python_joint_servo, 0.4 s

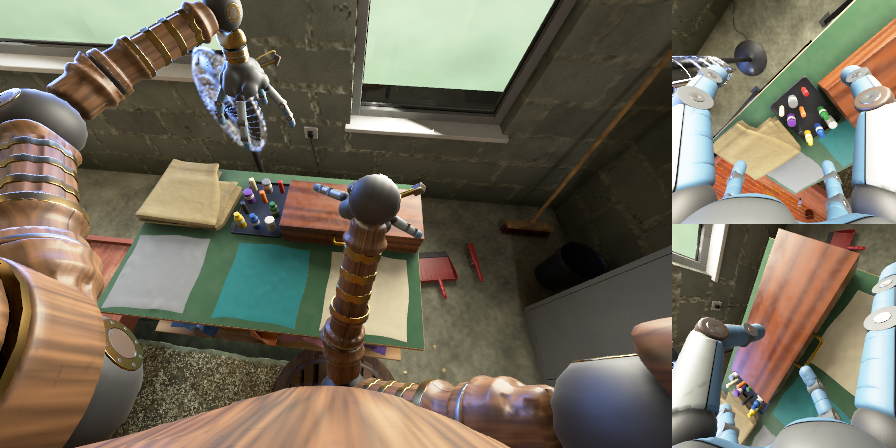R joints -99 28 71 143 136 111 13, 507 -49 1063, 53 -4 -85, -78 37 -50, 80, tips 0 -50 179, 144 0 159, 0 50 179, -144 0 159. L joints 43 86 -82 81 85 -97 128, 787 300 1120, 0 0 -100, 0 -100 0, 195, tips 0 110 179, 110 0 179, 0 -110 179, -110 0 179. Torso joints 401. Camera 103 6 1632, 53 4 -85, 7 -100 0
right.servo_j([-1.728, 0.495, 1.246, 2.503, 2.374, 1.937, 0.235])
right.gripper.move(0.080)
right.move_thumb(0.000, -0.050, 0.179)
right.move_index(0.144, 0.000, 0.159)
right.move_middle(0.000, 0.050, 0.179)
right.move_ring(-0.144, 0.000, 0.159)
left.servo_j([0.753, 1.506, -1.431, 1.417, 1.485, -1.699, 2.226])
left.gripper.move(0.195)
left.move_thumb(0.000, 0.110, 0.179)
left.move_index(0.110, 0.000, 0.179)
left.move_middle(0.000, -0.110, 0.179)
left.move_ring(-0.110, 0.000, 0.179)
torso.move(0.401)

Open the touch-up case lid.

right.servo_j([-1.776, 0.314, 1.193, 2.517, 2.470, 1.981, 0.376])
right.gripper.move(0.067)
right.move_thumb(0.000, -0.043, 0.177)
right.move_index(0.143, 0.000, 0.160)
right.move_middle(0.000, 0.039, 0.176)
right.move_ring(-0.143, 0.000, 0.160)
left.servo_j([0.753, 1.506, -1.432, 1.419, 1.485, -1.699, 2.227])
